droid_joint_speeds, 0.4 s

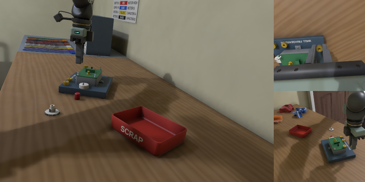R joints -41 61 -6 47 5 73 60, 592 436 77, 0 0 -100, 40 92 0, 16. Torso joints 452. Camera 449 -385 256, 42 85 -32, 91 -40 14

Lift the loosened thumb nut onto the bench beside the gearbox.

[0.00, 0.09, 0.00, 0.07, 0.00, -0.16, 0.01, 1.00, 0.000]
